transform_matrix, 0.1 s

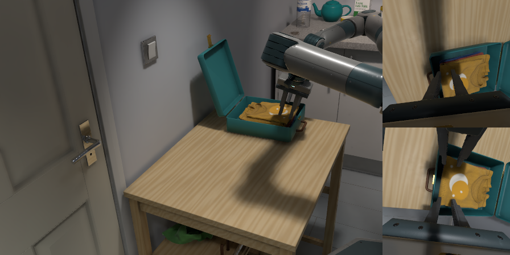R 429 -400 105, 26 8 -96, 95 -21 23, 32. L 456 -275 104, 20 -18 -96, 95 -21 24, 32. Base. Camera 401 1249 858, 26 -84 -47, -96 -26 -7
right matrix: 0.185 0.949 0.256 0.429 0.973 -0.213 0.085 -0.400 0.135 0.233 -0.963 0.105; gripper: 0.032
left matrix: 0.248 0.948 0.198 0.456 0.960 -0.212 -0.185 -0.275 -0.133 0.236 -0.963 0.104; gripper: 0.032
base: 0.000 0.000 0.000

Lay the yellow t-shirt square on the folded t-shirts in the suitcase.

right matrix: 0.185 0.949 0.254 0.443 0.973 -0.213 0.085 -0.403 0.135 0.232 -0.963 0.122; gripper: 0.029
left matrix: 0.247 0.949 0.197 0.470 0.959 -0.210 -0.188 -0.278 -0.137 0.236 -0.962 0.122; gripper: 0.031
